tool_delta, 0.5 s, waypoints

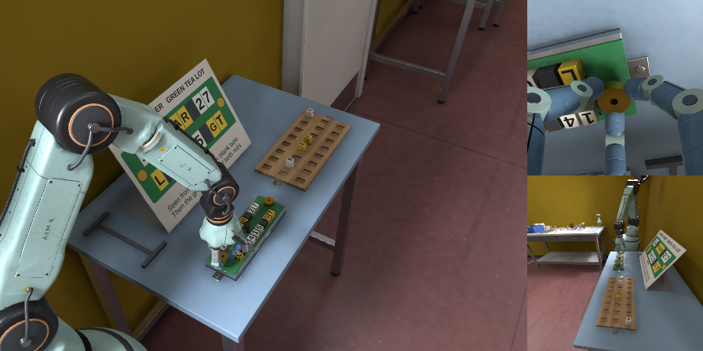R -100 995 715, -1 100 0, -96 -1 -28, 22, tips 0 -19 146, 15 9 147, -17 10 146. Base. Camera 1049, 0 71 71, 100 0 0

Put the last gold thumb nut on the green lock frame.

R500500506500499500485t500508497i489495495m512494494 B500500500
